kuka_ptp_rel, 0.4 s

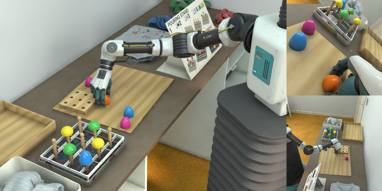R joints 18 55 70 84 -75 -63, 440 -533 23, 0 0 -100, 73 68 0, 38, tips 15 19 125, 24 72 126, 7 72 125, -10 40 66, -22 39 60. Torso joints 340. Base. Camera 921 855 1025, -36 -75 -56, -90 43 0

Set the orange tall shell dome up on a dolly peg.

GRIP(20.9)
SET_thumb({thumb_x 0.9, thumb_y 7.5, thumb_z -1.7})
SET_index({index_x -0.4, index_y -3.0, index_z -0.8})
SET_middle({middle_x -0.2, middle_y -2.1, middle_z -0.6})
SET_ring({ring_x 0.1, ring_y -0.8, ring_z -2.2})
SET_little({little_x 1.0, little_y 0.2, little_z -3.2})
